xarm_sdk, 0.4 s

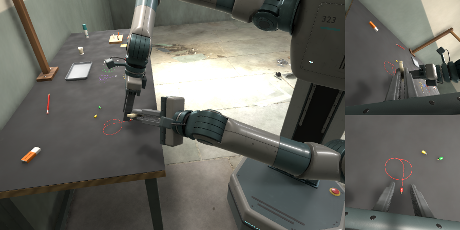R 511 -568 38, 23 -20 -95, -67 -75 0, 44. L 570 -435 124, 1 -97 -26, -42 -24 88, 8. Camera 944 13 544, -62 -51 -60, -61 79 -4
right.set_servo_cartesian([510.7, -567.7, 37.7, -180.0, -17.9, -41.8])
right.set_gripper_position(292)
left.set_servo_cartesian([569.9, -435.4, 123.7, 106.3, -23.9, -6.2])
left.set_gripper_position(51)

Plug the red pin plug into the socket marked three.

right.set_servo_cartesian([510.6, -568.3, 32.3, -179.9, -17.9, -41.4])
right.set_gripper_position(186)
left.set_servo_cartesian([569.5, -435.4, 123.9, 106.3, -23.9, -6.2])
left.set_gripper_position(1)
